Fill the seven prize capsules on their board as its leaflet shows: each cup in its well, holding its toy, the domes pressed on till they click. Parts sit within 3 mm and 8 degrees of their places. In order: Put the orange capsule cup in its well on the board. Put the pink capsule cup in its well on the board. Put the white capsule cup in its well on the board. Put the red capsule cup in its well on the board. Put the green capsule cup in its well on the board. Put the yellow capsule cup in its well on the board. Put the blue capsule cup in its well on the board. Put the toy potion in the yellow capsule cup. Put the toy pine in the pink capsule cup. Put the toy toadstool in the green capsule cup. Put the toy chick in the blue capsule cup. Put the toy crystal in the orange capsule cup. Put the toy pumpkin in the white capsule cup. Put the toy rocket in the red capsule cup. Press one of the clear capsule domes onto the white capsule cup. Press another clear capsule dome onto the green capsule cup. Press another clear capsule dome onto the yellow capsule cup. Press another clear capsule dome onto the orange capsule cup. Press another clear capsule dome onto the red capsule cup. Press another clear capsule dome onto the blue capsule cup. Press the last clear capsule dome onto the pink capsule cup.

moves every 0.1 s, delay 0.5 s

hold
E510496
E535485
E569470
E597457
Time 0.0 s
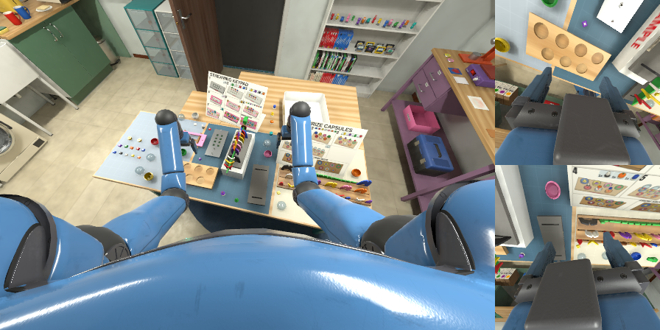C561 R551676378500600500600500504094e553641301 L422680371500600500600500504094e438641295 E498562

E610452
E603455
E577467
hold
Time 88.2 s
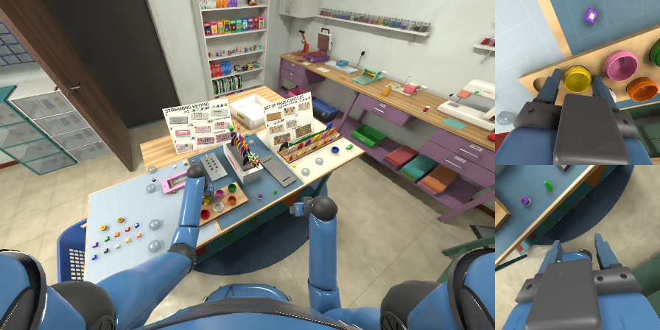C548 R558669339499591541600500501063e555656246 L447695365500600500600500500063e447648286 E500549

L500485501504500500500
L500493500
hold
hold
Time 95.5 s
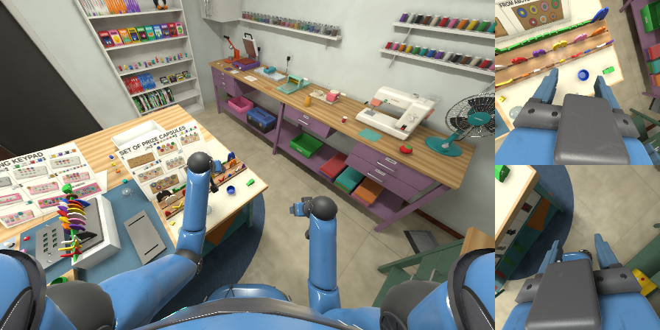C548 R558669339500591541600500501063e555656246 L464653379500586551598490516071e453649285 E500549

L505524501494495501500
L501513500
hold
L500500499500500500500
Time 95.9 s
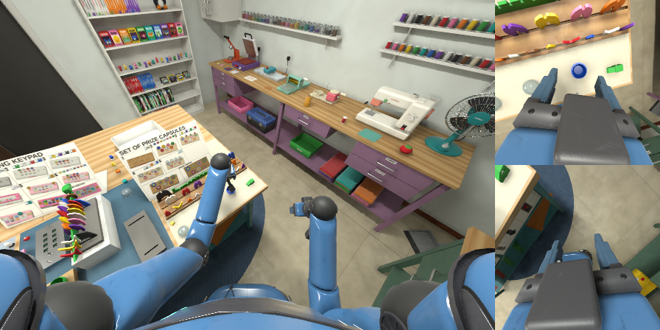C548 R558669339500591541600500501063e555656246 L474674382495594533596495529074e458646290 E500549

L500499499
L500501500500500500493
L500510500
L500519500500500501492
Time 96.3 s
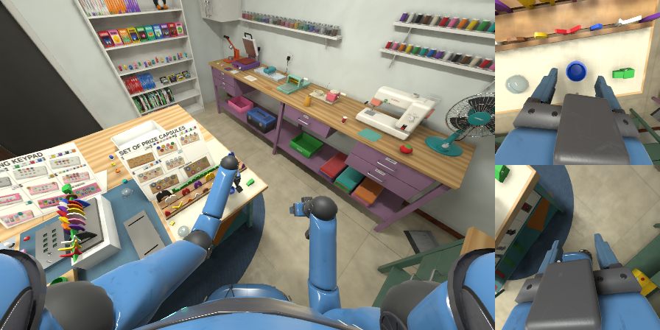C548 R557669339499591541600500501063e555656246 L477685383491597523593500537074e460643294 E500549

L500521500
L500519500
L500518500
L500516500
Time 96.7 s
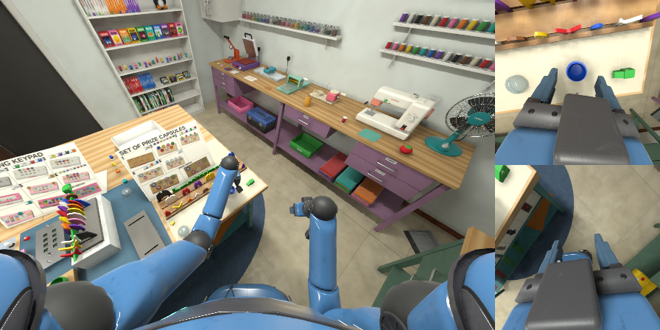C548 R558669339499591541600500501063e555656246 L477686383491597523593500537074e460643294 E500549

L500508500
L500502500
hold
L500500499500500500481
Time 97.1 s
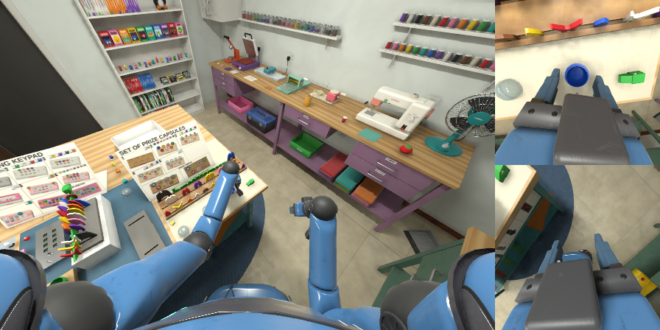C548 R558669339499591541600500501063e555656246 L477694383490597523593501537066e460644294 E500549

hold
hold
hold
hold
hold
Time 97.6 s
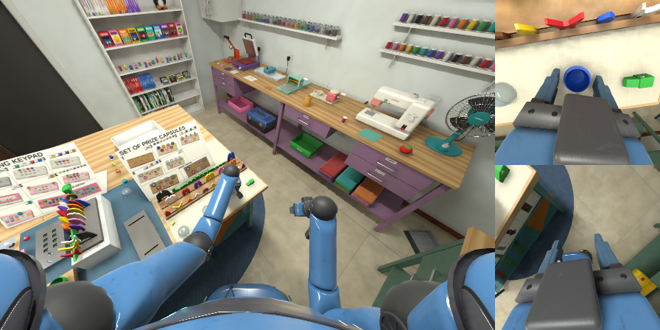C548 R558669339499591541600500501063e555656246 L477699384490597523593501537066e460644293 E500549

L500494500
L500484500
L500473500
L500463500
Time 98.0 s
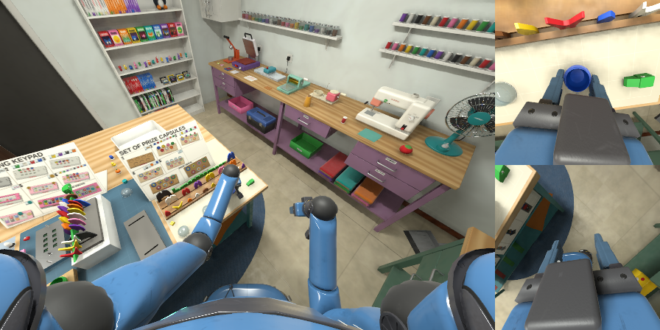C548 R558669339499591541600500501063e555656246 L477699383490597523593501537050e460644293 E500549

L500462500
L500469500
L500481500
L500492500
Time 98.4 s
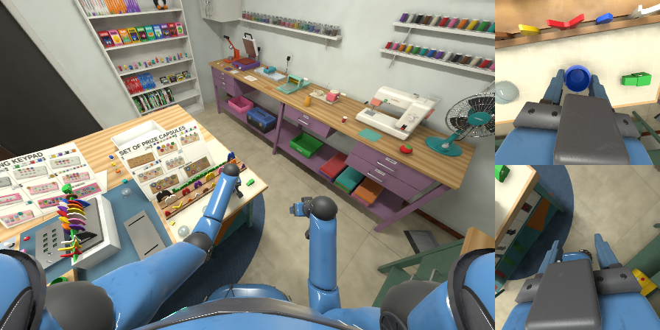C548 R558669339499591541600500501063e555656246 L477696383490597523593501537049e460644293 E500549

hold
hold
L495490498503502499500
L489479496506504498500
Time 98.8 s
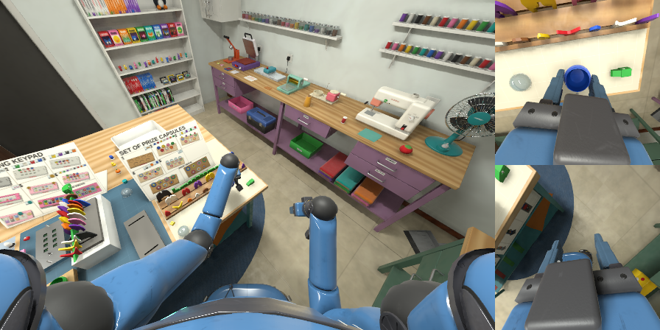C548 R558669339499591541600500501063e555656246 L477681383491597523593500537049e461643295 E500549

L484469493509506498500
L480462491511507498500
L478458491512508499500
L477457491513508500500
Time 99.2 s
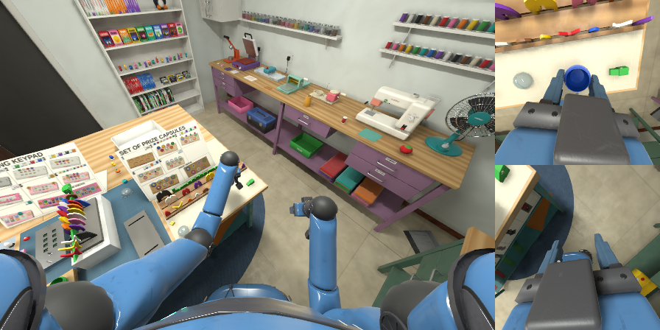C548 R558669339499591541600500501063e555656246 L477679383490597523593501537049e461642296 E500549

L477457491513507501500
L477456491513507502500
L477456491514506502500
L476456491514506503500
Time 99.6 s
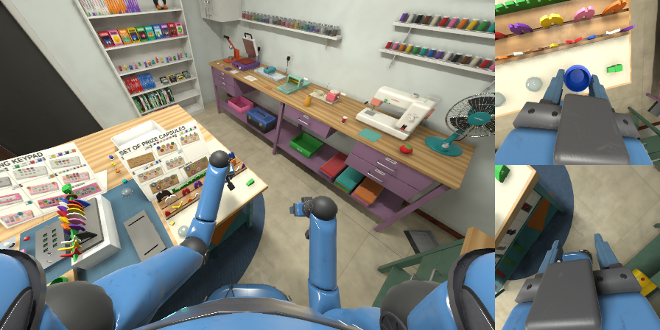C548 R558669339499591541600500501063e555656246 L471666381496593536596493529049e457646290 E500549

L477456491514505504500
L477455491514504505500
L477457492513504505500
L479461492512503505500
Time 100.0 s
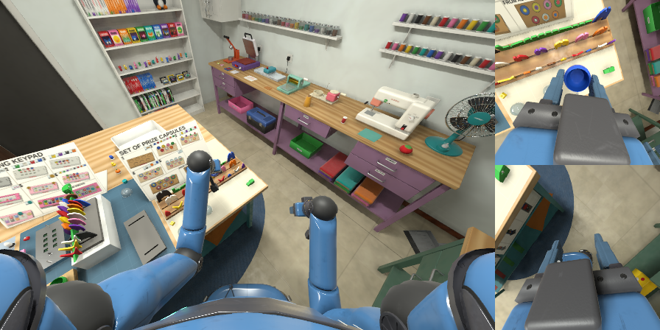C548 R558669339499591541600500501063e555656246 L461647377500584554598490515049e452649285 E500549

L484469494510502504500
L488478496508502504500
L493488498
L498496499
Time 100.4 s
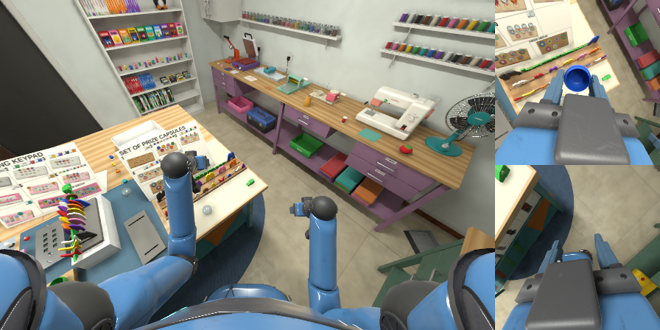C548 R558669339499591541600500501063e555656246 L451627373501571571600493505049e448650283 E500549

hold
hold
hold
B500500501
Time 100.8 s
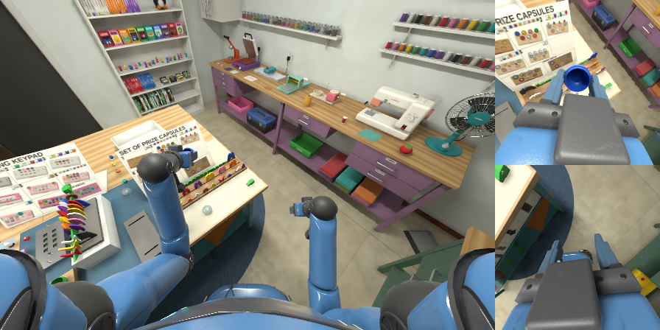C548 R558669339499591541600500501063e555656246 L444614370500560580600498501049e445649285 E500549

B499504508
B495511520
B491518534
B487525547
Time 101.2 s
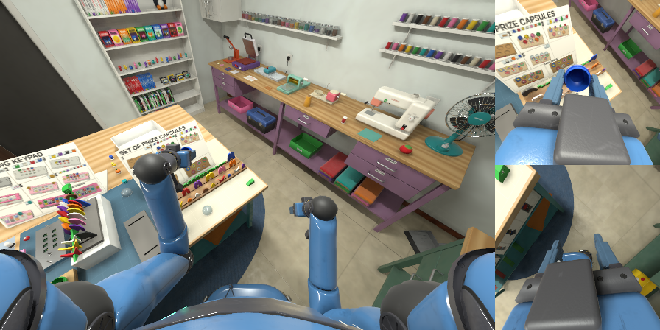C548 R558669339499591541600500501063e555656246 L442612369500558581600500500049e445649285 E500549

B485531558
B482535565
B481536570
B480537572
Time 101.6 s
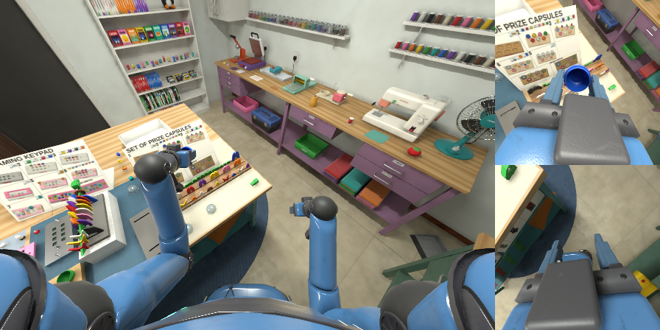C549 R557669338499591541600501501063e554656245 L442612369499558581600501500049e445649286 E500549

B481536570
B482534566
B484530558
B487525548
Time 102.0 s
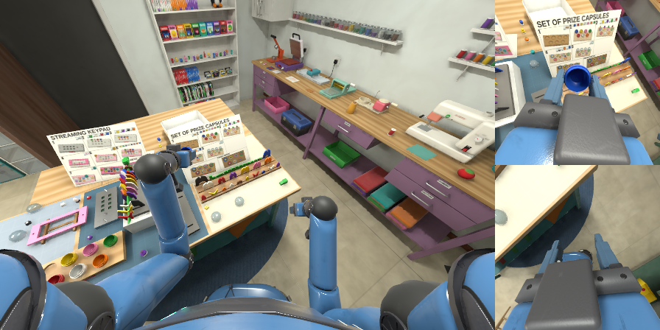C549 R558669339500591541600500501063e558656245 L443612369500558581600500500049e449649287 E500549

B491518536
B495511521
B499504507
hold
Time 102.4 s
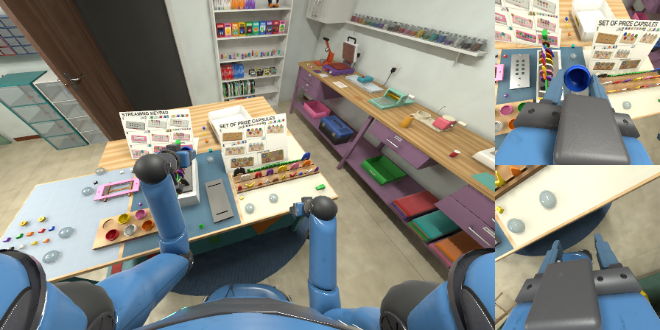C548 R558669339500591541600500501063e558656246 L443612369500558581600500500049e449649287 E500549

hold
hold
hold
hold
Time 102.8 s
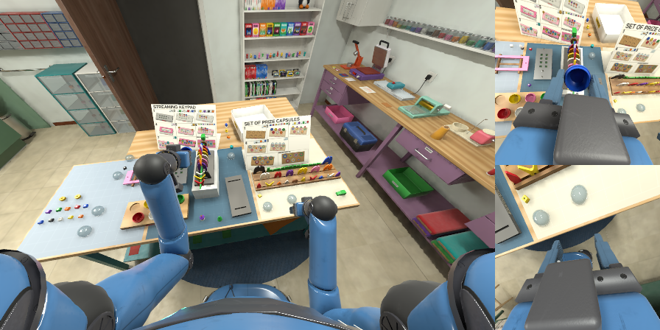C548 R558669339500591541600500501063e556656247 L443612370500558581600499500049e446649286 E500549

hold
hold
hold
hold
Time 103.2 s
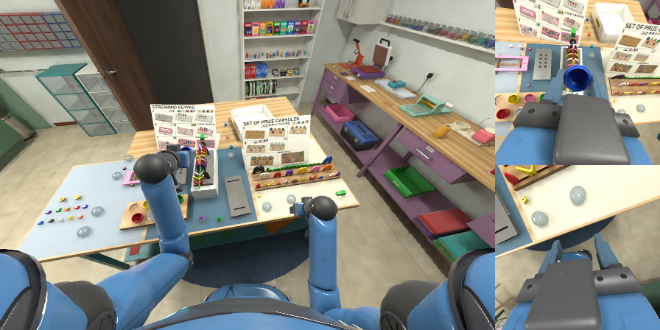C548 R557669339499591541600500501063e554656246 L442612369500558581600500500049e444649285 E500549

L489508498498497500500
L477516496495495500500
L469523495493493499500
L465528495492491499500
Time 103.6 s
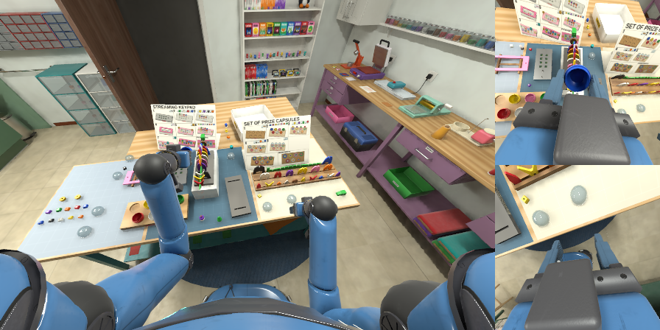C548 R558669339499591541600500501063e555656246 L443612369500558581600500500049e445649285 E500549

L461530495492490499500
L460531494491490499500
L459532493491489498500
L459532493491489498500
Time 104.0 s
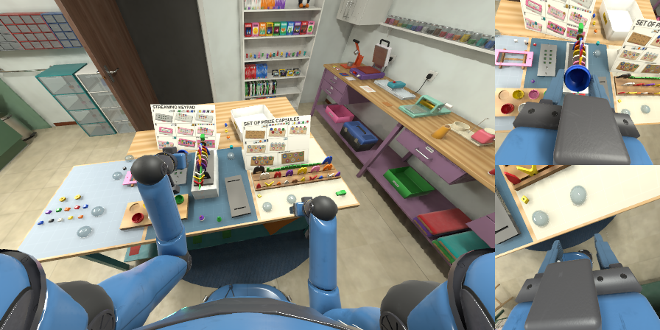C548 R557669339499591541600500501063e555656246 L438615369497561579600500504049e444649284 E500549

L459531494491490498500
L460531494491490497500
L460531493491490497500
L460531493491490497500
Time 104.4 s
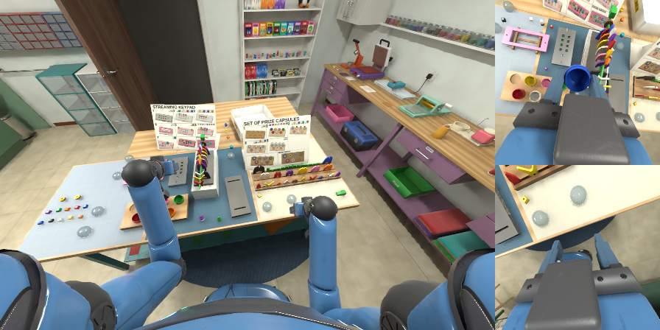C548 R558669339499591541600500501063e555656246 L419630366486572568598499520049e440651279 E500549

L460531493492490497500
L460531493492491497500
L460531493492491496500
L461531494492491496500
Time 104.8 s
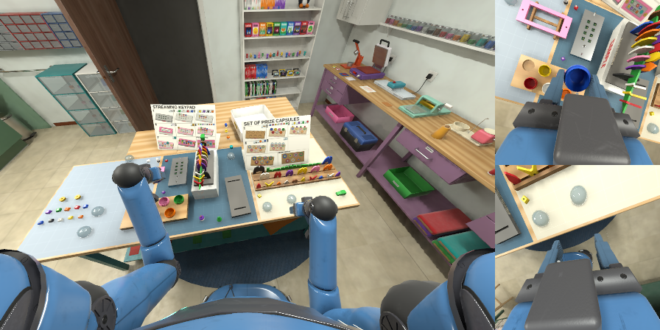C548 R558669339499591541600500501063e555656246 L401645363480581555593499535049e436651277 E500549

L461530494492491496500
L461529493492492495500
L464528493493492495500
L468525495494493496500
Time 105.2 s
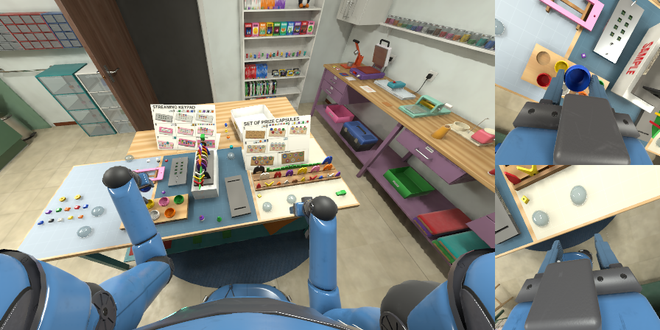C548 R558669339499591541600500501063e555656246 L383659360478589541588499548049e431650278 E500549

L474520496495495497500
L480515497496496498500
L489508498
L497502499
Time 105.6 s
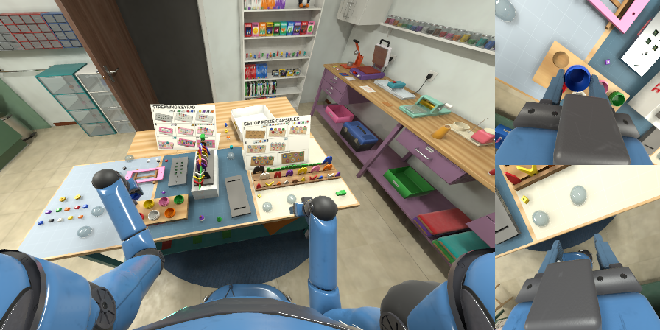C548 R558669339499591541600500501063e555656246 L366672357481594527581499559049e423647282 E500549

L500499500500500500500
hold
hold
L500508500
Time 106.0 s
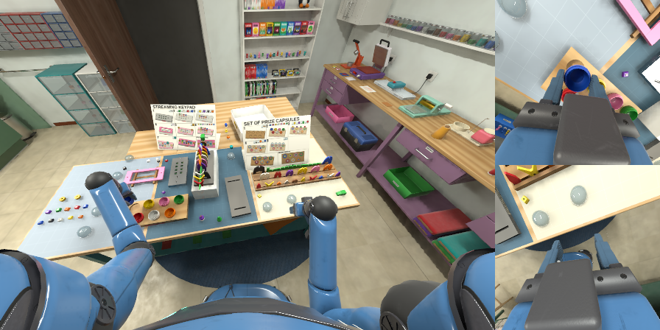C548 R558669339499591541600500501063e555656246 L355681356484597519576500565049e416643285 E500549

L500516500
L500521499
L500522500
L500519500
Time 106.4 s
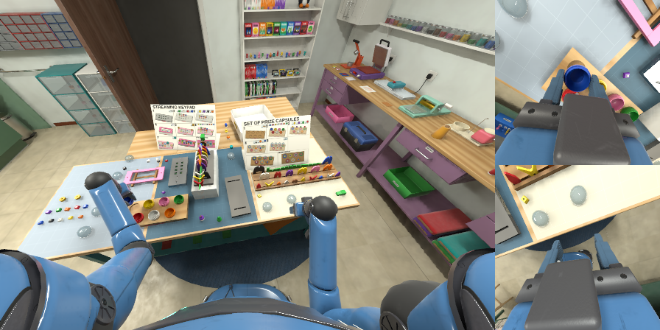C548 R558669339499591541600500501063e555656246 L355681356484597519576500565049e415642286 E500549

L501515500
L501511499
L500507499500500500514
L500503500
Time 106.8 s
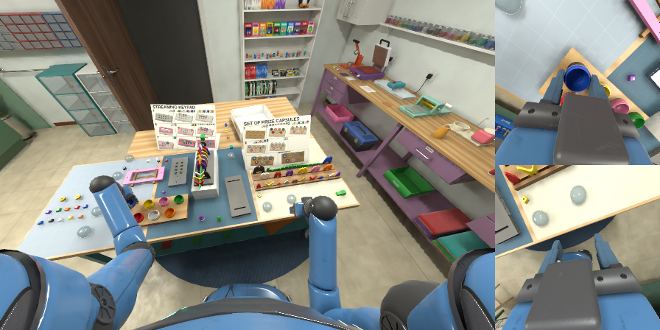C548 R558669339499591541600500501063e555656246 L355688356484597519576500565049e416643285 E500549

hold
hold
L500498500
L500491500
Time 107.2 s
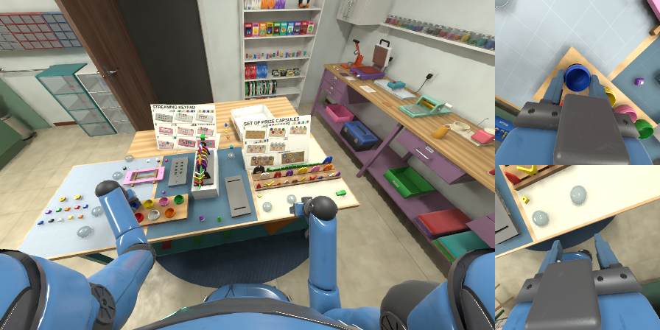C548 R558669339499591541600500501063e555656246 L355695356484597518576500565049e417643284 E500549

L500482500
L500475500
L500473500
L500475499
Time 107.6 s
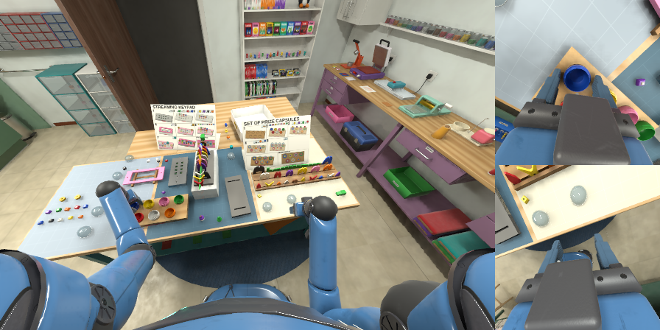C548 R558669339499591541600500501063e555656246 L355695356484597519576500565063e417643284 E500549

L500480499
L500489500
hold
hold
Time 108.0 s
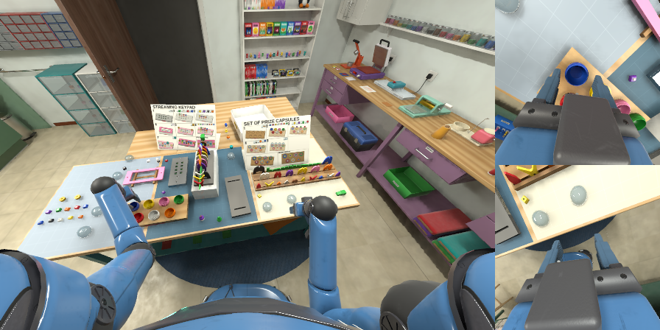C548 R558669339499591541600500501063e555656246 L355687356484597519576500565063e416643285 E500549

L510499496500501500500
L522498492500502499496
L534497488499504499500
L542496485498505499493
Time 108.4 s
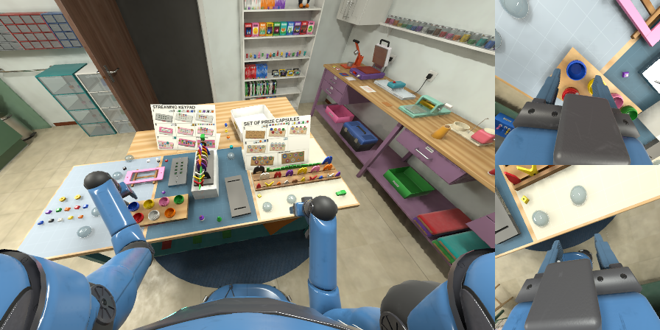C548 R558669339499591541600500501063e555656246 L355680356484597519576500565063e415642286 E500549

L545496484498506499500
L546496483498507498497
L547497483497507498500
L547497484497507498500
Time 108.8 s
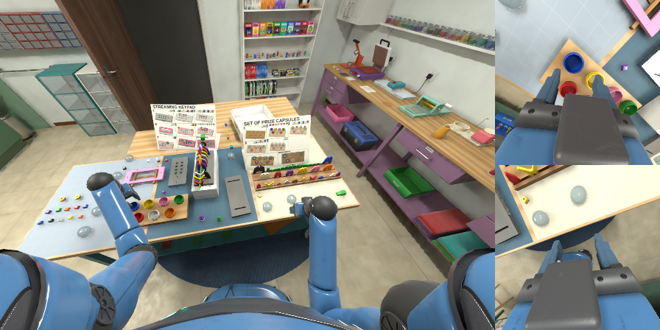C548 R558669339500591541600500501063e555656246 L362679353485597519577500564063e418644284 E500549

L547497485499509499500
L547497486501510500495
L548498488502511500500
L549499492502512500500
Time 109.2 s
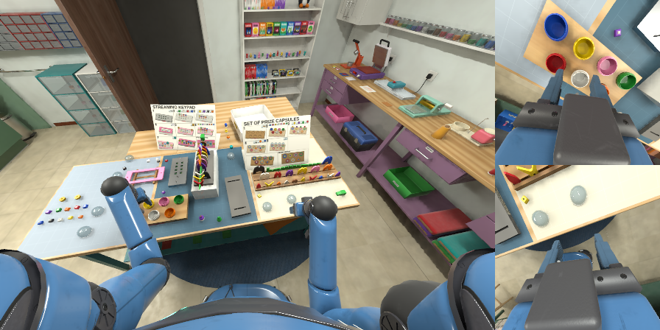C548 R557669339500591541600500501063e555656246 L381677346488598517583500556053e429650276 E500549

L549500497501513500500
L549502502500514500500
L549504507498515499500
L548507511497515499497
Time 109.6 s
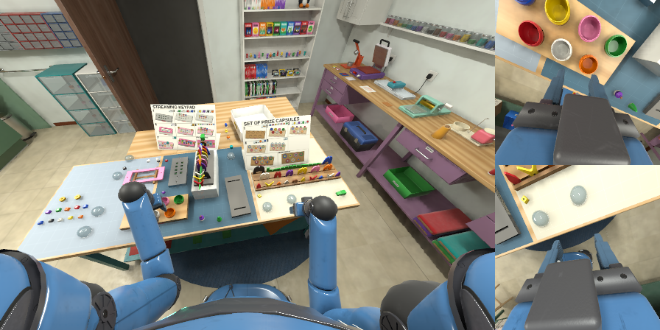C548 R558669339500591541600500501063e555656246 L402676340491598519590500544048e438654266 E500549

L545513512496514499500
L539518510494513499500
L525519506493509499500
L512517503493504499500
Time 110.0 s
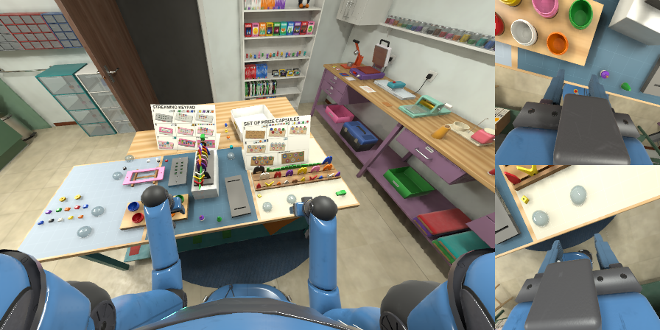C548 R558669339500591541600500501063e555656246 L424677339494598521597501525048e445656258 E500549

L504511501
L501504501499500499500
L500500500
hold
